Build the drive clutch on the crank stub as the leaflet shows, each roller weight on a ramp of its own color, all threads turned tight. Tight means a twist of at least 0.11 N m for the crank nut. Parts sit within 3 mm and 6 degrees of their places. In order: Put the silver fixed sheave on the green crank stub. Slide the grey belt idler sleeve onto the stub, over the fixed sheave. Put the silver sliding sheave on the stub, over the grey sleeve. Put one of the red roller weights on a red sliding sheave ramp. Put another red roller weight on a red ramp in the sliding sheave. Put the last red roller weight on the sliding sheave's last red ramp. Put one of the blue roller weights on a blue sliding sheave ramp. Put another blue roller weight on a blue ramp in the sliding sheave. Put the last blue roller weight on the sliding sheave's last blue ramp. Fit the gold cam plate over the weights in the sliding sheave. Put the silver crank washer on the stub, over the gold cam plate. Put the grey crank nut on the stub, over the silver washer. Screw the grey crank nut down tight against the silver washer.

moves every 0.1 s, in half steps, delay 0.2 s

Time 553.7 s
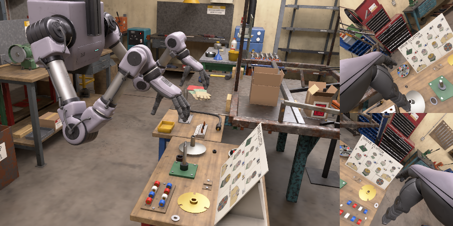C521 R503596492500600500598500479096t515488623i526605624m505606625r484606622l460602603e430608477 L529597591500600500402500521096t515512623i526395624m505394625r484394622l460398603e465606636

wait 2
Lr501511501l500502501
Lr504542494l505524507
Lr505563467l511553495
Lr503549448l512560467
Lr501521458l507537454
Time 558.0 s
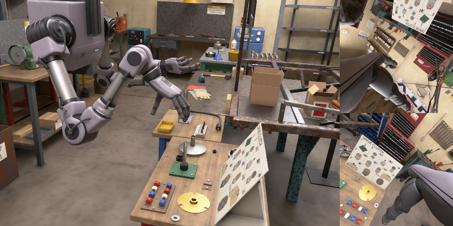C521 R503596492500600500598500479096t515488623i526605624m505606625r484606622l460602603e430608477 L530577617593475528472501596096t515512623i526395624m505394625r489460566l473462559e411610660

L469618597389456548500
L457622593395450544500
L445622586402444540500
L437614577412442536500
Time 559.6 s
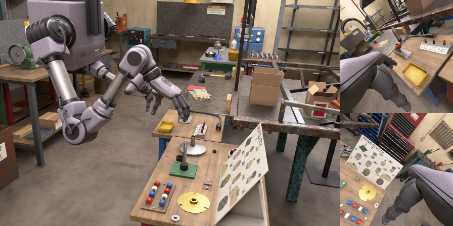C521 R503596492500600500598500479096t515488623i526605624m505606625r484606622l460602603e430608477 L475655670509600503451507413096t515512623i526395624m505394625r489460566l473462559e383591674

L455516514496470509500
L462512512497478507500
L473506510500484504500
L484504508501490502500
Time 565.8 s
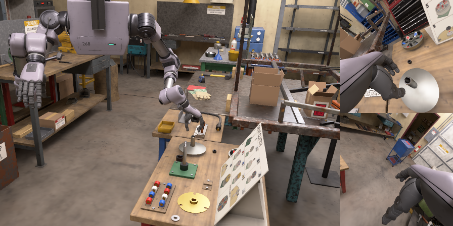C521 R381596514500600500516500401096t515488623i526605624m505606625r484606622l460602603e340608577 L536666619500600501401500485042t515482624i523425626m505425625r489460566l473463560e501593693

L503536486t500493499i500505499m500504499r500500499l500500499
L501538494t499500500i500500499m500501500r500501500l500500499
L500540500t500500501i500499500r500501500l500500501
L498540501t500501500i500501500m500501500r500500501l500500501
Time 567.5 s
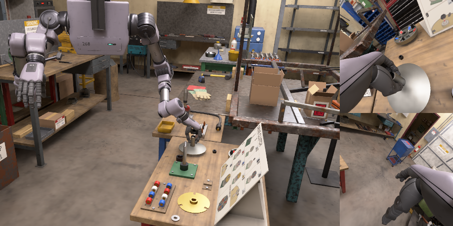C521 R381596514500600500516500401096t515488623i526605624m505606625r484606622l460602603e340608577 L536681616500600500401500486017t515469624i522437625m505438624r489460564l473462557e490604686

Lt503477492i499511496m500510496r500500497l500500498
Ll500499498
L503496501t503476491i499512496r500499497l500499498
L503490501t503475491l500499498
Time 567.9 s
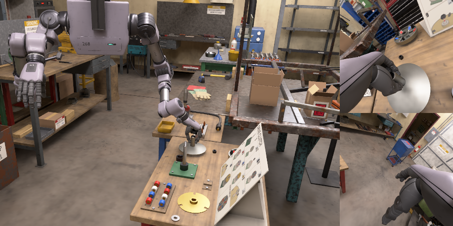C521 R381596514500600500516500401096t515488623i526605624m505606625r484606622l460602603e340608577 L536681616500600500401500486017t515469624i522437625m505438625r489460560l473462555e490604686

L500482500m500511495l500499498
L502468499t503472489i499514495m500513494r500499499
L502448499i499515495r500498499l500499499
L503424498500502500500l500499499
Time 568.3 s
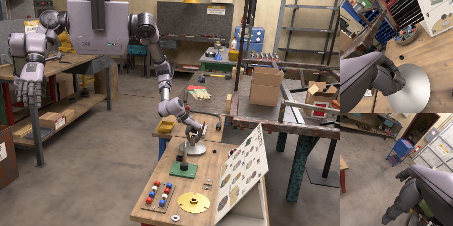C521 R381596514500600500516500401096t515488623i526605624m505606625r484606622l460602603e340608577 L536680616500600500401500486017t515469624i522437625m505438625r488459557l473461552e491603687

L502410499
L500402496500504500500
L499406487500508500500
L495414473500512500500
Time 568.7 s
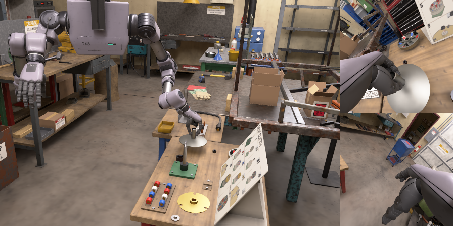C521 R381596514500600500516500401096t515488623i526605624m505606625r484606622l460602603e340608577 L536667616500600500401500487016t514469624i522437625m505438625r488457556l472460551e498597691

L491424451500514500500
L486432433500516500500
L482444419501516502500
L481452413500514500500
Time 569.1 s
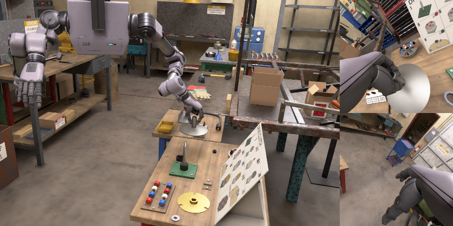C521 R381596514500600500516500401096t515488623i526605624m505606625r484606622l460602603e340608577 L535650611500600500400500494016t514469624i522437625m505438625r488457556l472460551e510589690

L480462407500514500500
L478466405500514500500
L480468404500516500500t505472489i499514495m500514493
L480468404499516498500
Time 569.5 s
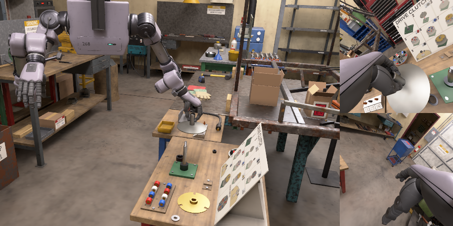C521 R381596514500600500516500401096t515488623i526605624m505606625r484606622l460602603e340608577 L530641593500600500400500505016t514469624i522437625m505438625r488457556l472460551e501606675

L480472407499514498500
L481478413500510500500
L484492430500510500500
L489506448497508499500
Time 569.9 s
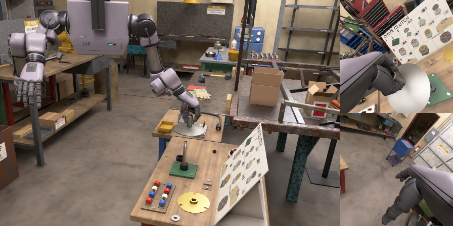C521 R381596514500600500516500401096t515488623i526605624m505606625r484606622l460602603e340608577 L526635574500600500401500515016t515469624i522437625m505438625r488457556l472460551e486619651

L494520471
L498524485500502500500
L501516494500502500500
hold
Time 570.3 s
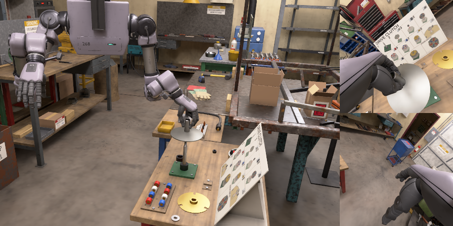C521 R381596514500600500516500401096t515488623i526605624m505606625r484606622l460602603e340608577 L523636562500600500402500520016t515469624i522437625m505438625r488457556l472460551e478621639

hold
hold
hold
hold
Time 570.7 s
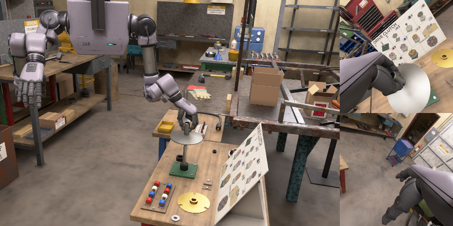C521 R381596514500600500516500401096t515488623i526605624m505606625r484606622l460602603e340608577 L523639562500600500402500521016t515469624i522437625m505438625r488457556l472460551e478621640

hold
hold
hold
hold
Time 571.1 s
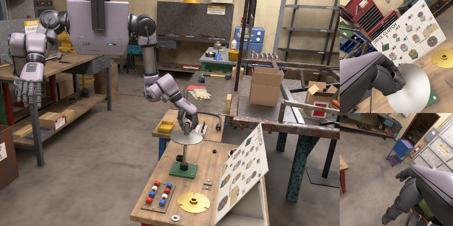C521 R381596514500600500516500401096t515488623i526605624m505606625r484606622l460602603e340608577 L523639562500600500402500521016t515469624i522437625m505438625r488457556l472460551e478621640

L500508500
L499522498
L499530498
L500528500
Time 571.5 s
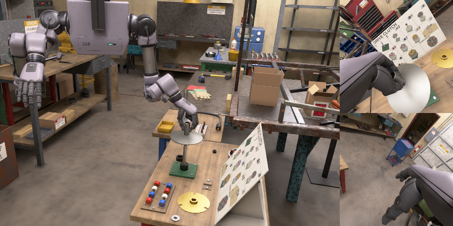C521 R381596514500600500516500401096t515488623i526605624m505606625r484606622l460602603e340608577 L523640562500600500402500521016t515469624i522437625m505438625r488457556l472460551e478621640

L502524499
L500526500
L500536500
L500548500
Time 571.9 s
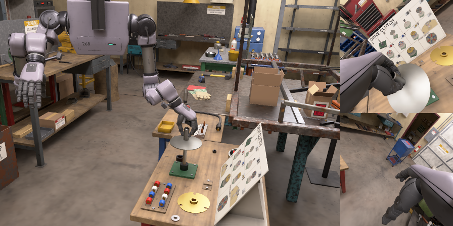C521 R381596514500600500516500401096t515488623i526605624m505606625r484606622l460602603e340608577 L523647562500600500402500521016t515469624i522437625m505438625r488457556l472460551e476621642

L501560502
L502566499
L501566502
L501560502
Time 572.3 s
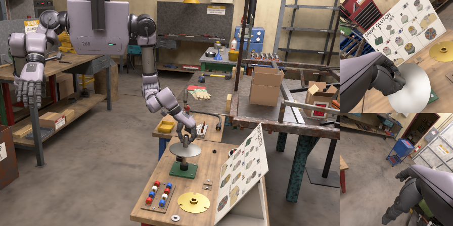C521 R381596514500600500516500401096t515488623i526605624m505606625r484606622l460602603e340608577 L523657562500600500402500521016t515469624i522437625m505438625r488457556l472460551e475621644

L501546502
L501530502
L503512501
Lt502472489
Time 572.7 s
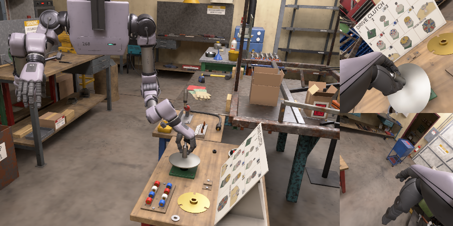C521 R381596514500600500516500401096t515488623i526605624m505606625r484606622l460602603e340608577 L523670562500600500402500521016t516469624i522437625m505439625r488457556l472460551e473621645

hold
hold
L500496500
hold
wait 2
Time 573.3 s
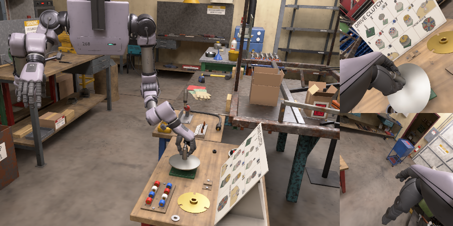C521 R381596514500600500516500401096t515488623i526605624m505606625r484606622l460602603e340608577 L523671562500600500402500521016t515469624i522437625m505439625r488457556l472460551e473621645

L503500501t501482494i499509497m500508496
Lt500497499i500502499m500501499
Lt500501500i500499500m500499500
hold
L500500500i500499500m500499500
Lt500500499i500499500m500499500
Lt500502500i500496500m500496500
Lt500502500i500497500m500497500
Li500499500m500499500
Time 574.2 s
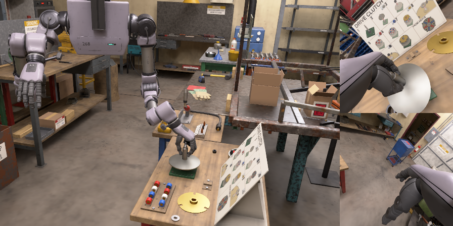C521 R381596514500600500516500401096t515488623i526605624m505606625r484606622l460602603e340608577 L523671562500600500402500521022t515472624i522435625m505436625r488457556l472460551e473621645

Lr500501503l500501502
Lm500500501r500501505l500501504
Lm500499501r500501505l500501504
Lr500501505l500501505
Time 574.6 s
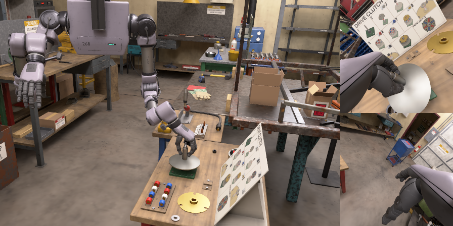C521 R381596514500600500516500401096t515488623i526605624m505606625r484606622l460602603e340608577 L523671562500600500402500521025t515473624i522433625m505435625r488458557l472461552e473621645

L500496500t500502500i500497500m500497500r500501505l500501504
L500486500t500505500i501495500m500494500r500501504l500501504
L501470502
L502448503i500497500
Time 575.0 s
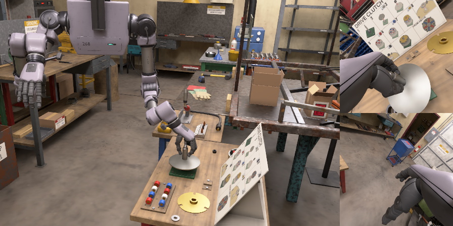C521 R381596514500600500516500401096t515488623i526605624m505606625r484606622l460602603e340608577 L523671562500600500402500521028t515475624i522432625m505432625r489459564l473462558e473621645

L505438508500498500500
L511444514500496500500t500504500i500496500m500496500
L519462526500494500500t500507500i501493500m500493500
L526490538500492500500t500509500i501492500m500492500
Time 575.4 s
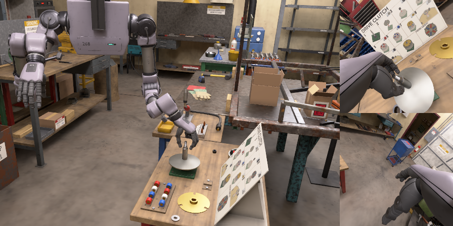C521 R381596514500600500516500401096t515488623i526605624m505606625r484606622l460602603e340608577 L524660563500600500402500520036t515478624i523428625m505428626r489460565l473462559e475621646

L529518550500490500500
L524540561501490502500
L508552566503490501500t500501500
L481556561502490499500
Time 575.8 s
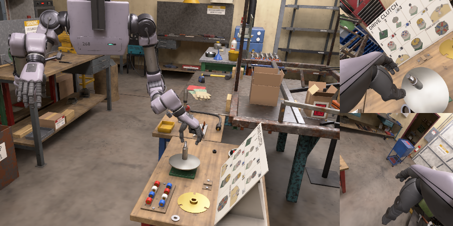C521 R381596514500600500516500401096t515488623i526605624m505606625r484606622l460602603e340608577 L529660571500600499401500514053t515487624i524419625m505419626r489460565l473462559e481619652

L458562554500490500500
L446570550500490500500
L453568539500492500500
L470560524500494500500
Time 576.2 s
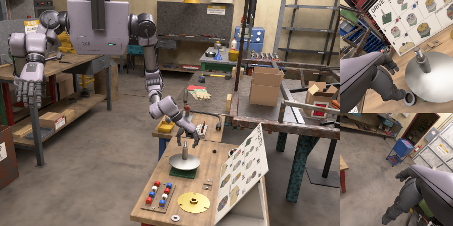C521 R381596514500600500516500401096t515488623i526605624m505606625r484606622l460602603e340608577 L524672583500600500400500508054t515488624i524419625m505419626r489460565l473462559e478617663

L486544508
L497524502
hold
hold
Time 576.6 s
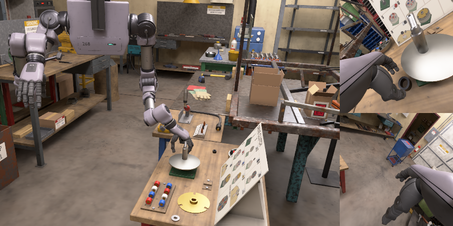C521 R381596514500600500516500401096t515488623i526605624m505606625r484606622l460602603e340608577 L519683588500600500400500504054t515488624i524419625m505419626r489460565l473462559e469617665

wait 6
L499506498t500497500i500503500m500503500
L498516497i500501500m500502500
L498524497t501490499i500505500m500505499r500500499l500500499
L499528498t500498500i500502500m500503500r500500501l500501500
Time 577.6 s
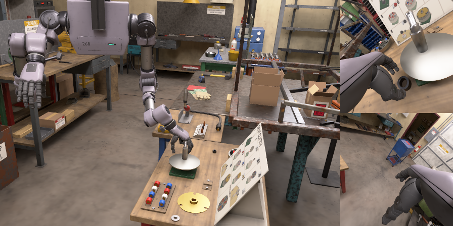C521 R381596514500600500516500401096t515488623i526605624m505606625r484606622l460602603e340608577 L519684588500600500400500504053t515487624i524420625m505420626r489460565l473462559e469617665

L500524500t500497500i500505500m500505500l500500501
L500518500t500497500i500505500m500505500l500500501
L500512500t500496500m500505500
L500504500t500496500i500505500m500505500
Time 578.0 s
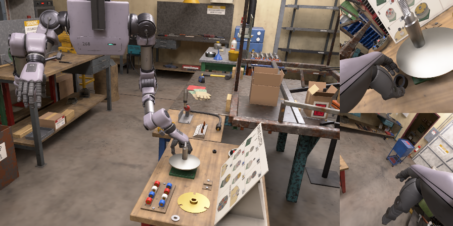C521 R381596514500600500516500401096t515488623i526605624m505606625r484606622l460602603e340608577 L519689587500600500400500504043t515482624i523423625m505424625r489460566l473463559e469618663

Lt500502500i500505500m500505500
Lt500499500i500501500m500501500
Lt501490498i500503499m500503498r500500498l500500498
Lt501480496i500506499m500506498r500500497
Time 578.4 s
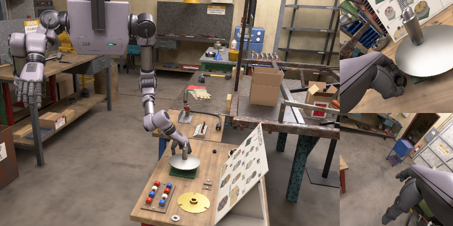C521 R381596514500600500516500401096t515488623i526605624m505606625r484606622l460602603e340608577 L519690587500600500400500504036t515480624i523429626m505430626r489460566l473463560e469618663

Lt502477495i499509498m500509497r500500497l500500497
Lt501480495i499510498r500500497
Lt502479494i499512497m500512496r500500497l500500498
Lr500500497l500500498
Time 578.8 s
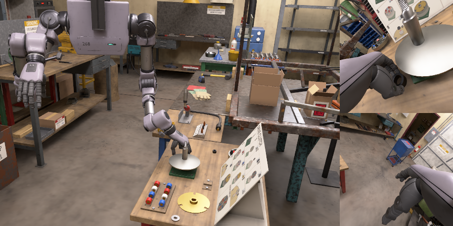C521 R381596514500600500516500401096t515488623i526605624m505606625r484606622l460602603e340608577 L519690587500600500400500504033t515477624i523429625m505430625r489460564l473462558e469618663

L500498500r500500497l500500498
L500486500
L500470500r500499497l500499498
L500444500
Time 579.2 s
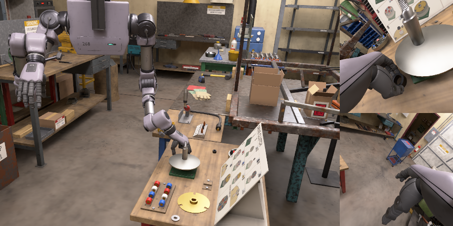C521 R381596514500600500516500401096t515488623i526605624m505606625r484606622l460602603e340608577 L519690587500600500400500504032t515477624i523429625m505430625r489460560l473462555e469618663

L500418500
L502394499r500499499l500499498
L501380497
L503380489
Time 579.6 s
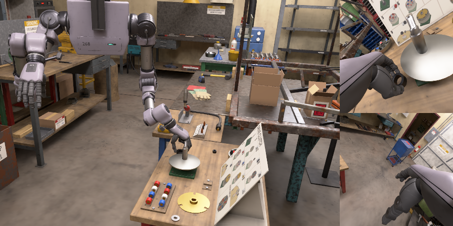C521 R381596514500600500516500401096t515488623i526605624m505606625r484606622l460602603e340608577 L518679587500600500400500504032t515477624i523429625m505430625r488459557l473462553e469617665

L506388475
L510410451
L512436432
L515462411
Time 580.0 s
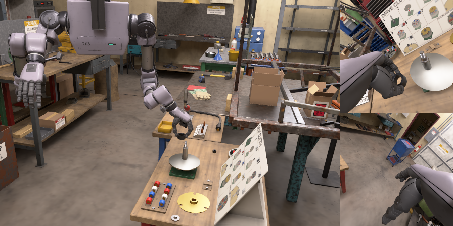C521 R381596514500600500516500401096t515488623i526605624m505606625r484606622l460602603e340608577 L519656585500600500400500504032t515477624i523429625m505430625r488458556l472461551e471618664

L517480402
L516498419
L509508447499500498500
L503510479
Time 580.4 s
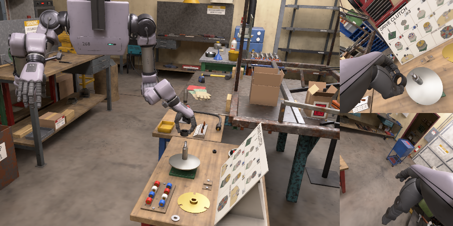C521 R381596514500600500516500401096t515488623i526605624m505606625r484606622l460602603e340608577 L522647569500600500400500504032t515477624i523429625m505430625r488458556l472461551e474621645

hold
hold
hold
hold
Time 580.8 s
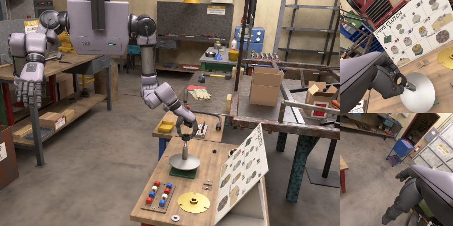C521 R381596514500600500516500401096t515488623i526605624m505606625r484606622l460602603e340608577 L523648562500600500400500504032t515477624i523429625m505430625r488458556l472461551e474621638

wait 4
L502516499
L502534499
L500544500
L500544500
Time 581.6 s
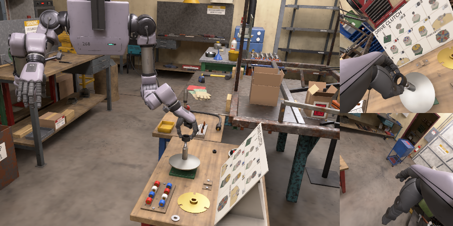C521 R381596514500600500516500401096t515488623i526605624m505606625r484606622l460602603e340608577 L523650562500600500400500504032t515477624i523429625m505430625r488458556l472461551e474621638

L500538500
L500532500
L500532500
L499538498
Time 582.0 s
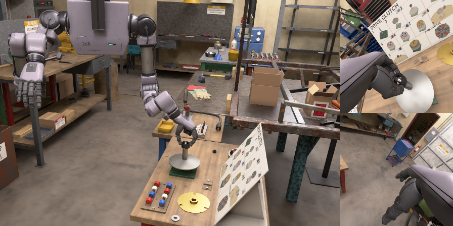C521 R381596514500600500516500401096t515488623i526605624m505606625r484606622l460602603e340608577 L523658562500600500400500504032t515477624i523429625m505430625r488458556l472461551e473621640

L499552498
L500558500
L501550502
L500532500
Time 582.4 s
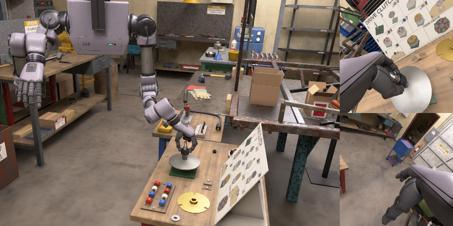C521 R381596514500600500516500401096t515488623i526605624m505606625r484606622l460602603e340608577 L523668561500600500400500504032t515477624i523429625m505430625r488458556l472461551e472621640

L500514500
hold
hold
L500502500t502484496i499509498m500508497r500499499l500499499
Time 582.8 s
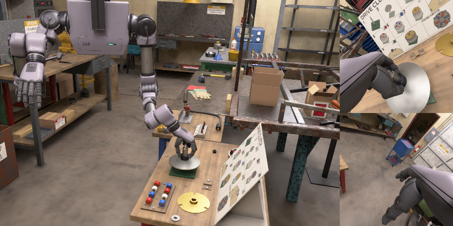C521 R381596514500600500516500401096t515488623i526605624m505606625r484606622l460602603e340608577 L523673562500600500400500504032t515477624i523429625m505431625r488458556l472461551e472621641

Lt501495499i500503499m500503499r500499500l500499500
Lt500501500i500499500m500499500r500501500l500501500
Lr500501501l500501501
Li500499500m500499500
Lt500501500i500499500m500499500
Lt500502500i500498500m500498500
Li500498500m500498500
Li500499500m500498500r500500501
Lr500501504l500501504
Lr500501505l500501505
Lr500501506l500501505
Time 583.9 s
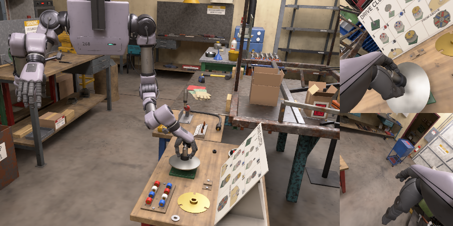C521 R381596514500600500516500401096t515488623i526605624m505606625r484606622l460602603e340608577 L523674562500600500400500504040t515481624i523426625m505427625r488458557l473461552e472621641

Lr500501505l500501504
L500498500t500502500i500498500m500498500
L500488500t500505500i500495500m500495500
L500474500m500495500r500500501
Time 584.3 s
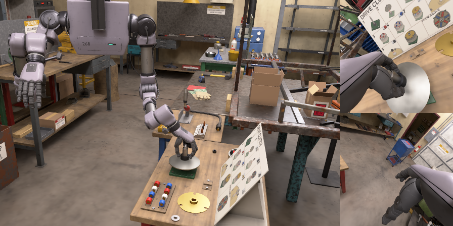C521 R381596514500600500516500401096t515488623i526605624m505606625r484606622l460602603e340608577 L523674562500600500400500504040t515481624i523426625m505426625r489460564l473462558e472621641

L500446500
L500424500
L503406501500498500500
L509402504
